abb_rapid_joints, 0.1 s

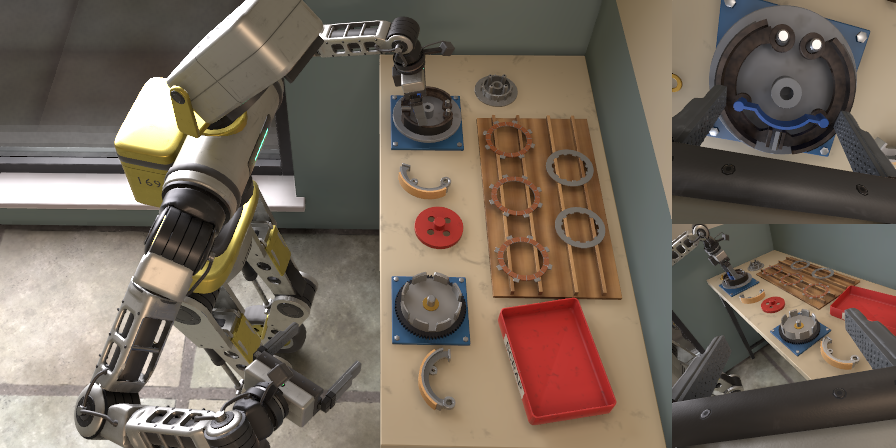R joints -25 49 53 120 -49 85 -57, 305 -312 311, 37 89 -28, 93 -36 7, 110. L joints -21 46 29 118 -131 95 15, 323 458 73, 24 5 -97, 23 -97 0, 104. Torso joints 456. Base. Camera 483 -820 1435, -16 54 -82, 97 25 -2
T_ROB_R: MoveAbsJ [-24.8,49.3,52.5,120.0,-49.2,84.7,-57.1], vmax, fine, tool0;
T_ROB_R: g_MoveTo 110.0;
T_ROB_L: MoveAbsJ [-20.6,45.6,28.8,117.9,-130.6,94.7,14.6], vmax, fine, tool0;
T_ROB_L: g_MoveTo 103.9;
Set_torso [455.8];
Set_base [0.0,0.0,0.0];

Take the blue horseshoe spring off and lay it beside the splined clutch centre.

T_ROB_L: g_MoveTo 63.9;
